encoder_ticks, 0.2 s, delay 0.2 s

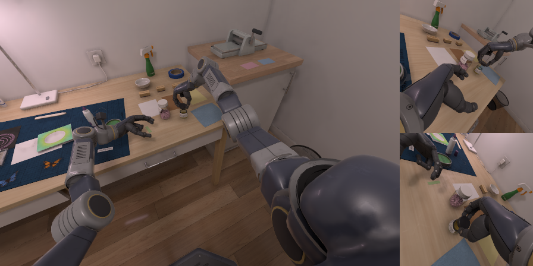R joints 17 78 -20 17 51 -71 -56, 731 -263 76, 1 3 -100, 76 64 3, 28, tips 16 23 124, 24 66 125, 6 66 125, -10 42 56, -22 42 51. L joints -13 61 31 24 45 -71 -17, 659 -74 64, -35 -84 -42, -92 38 0, 72, tips 15 -3 124, 24 -90 125, 7 -90 125, -10 -40 66, -22 -39 59. Torso joints 454. Camera 106 -38 565, 61 -32 -73, -46 -89 0
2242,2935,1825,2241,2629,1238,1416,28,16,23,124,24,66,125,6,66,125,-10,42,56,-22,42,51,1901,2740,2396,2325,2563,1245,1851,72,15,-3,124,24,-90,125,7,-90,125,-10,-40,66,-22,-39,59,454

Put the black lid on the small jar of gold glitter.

2241,2926,1827,2235,2629,1249,1407,14,19,54,113,21,49,119,5,50,118,-11,42,56,-22,42,51,1901,2740,2396,2325,2563,1245,1851,72,15,-2,124,24,-90,125,7,-90,125,-10,-40,66,-22,-39,59,454
